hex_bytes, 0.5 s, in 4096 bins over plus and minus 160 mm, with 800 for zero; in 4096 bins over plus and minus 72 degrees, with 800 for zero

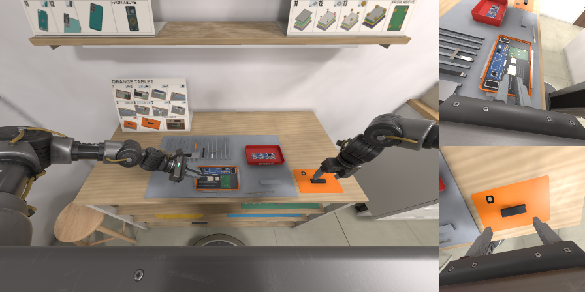R 471 590 289, 0 100 0, 100 0 1, 86. L -99 608 311, 78 62 1, 1 0 -100, 14. Base. Head 0 52. Camera 669, 0 79 62, 100 0 0

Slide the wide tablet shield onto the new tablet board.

80080080080080080038C84480D934804874805DEA800800800800800
